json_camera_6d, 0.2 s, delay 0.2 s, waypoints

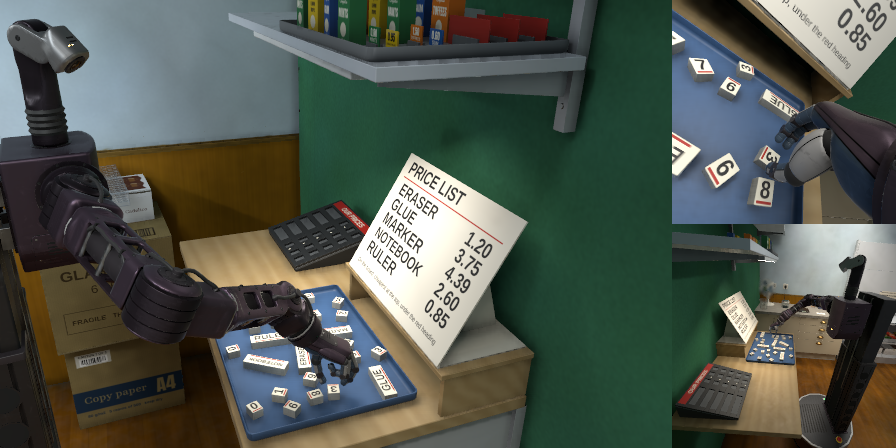R -5 290 1111, -1 91 40, 99 -3 10, 25, tips 12 20 104, 20 58 105, 5 58 106, -8 34 56, -18 33 50. Base. Camera 758, 1 -92 -40
{"arm": {"position": [-0.005, 0.290, 1.111], "rotation": [-0.101, -0.403, 0.909, 0.995, -0.031, 0.097], "gripper": 0.025, "thumb": [0.012, 0.020, 0.104], "index": [0.020, 0.058, 0.105], "middle": [0.005, 0.058, 0.106], "ring": [-0.008, 0.034, 0.056], "little": [-0.018, 0.033, 0.050]}, "base": [0.000, 0.000, 0.000]}

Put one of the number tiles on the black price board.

{"arm": {"position": [-0.005, 0.304, 1.118], "rotation": [-0.101, -0.403, 0.909, 0.995, -0.031, 0.097], "gripper": 0.025, "thumb": [0.013, 0.019, 0.104], "index": [0.020, 0.058, 0.106], "middle": [0.005, 0.059, 0.105], "ring": [-0.008, 0.034, 0.056], "little": [-0.018, 0.034, 0.050]}, "base": [0.000, 0.000, 0.001]}
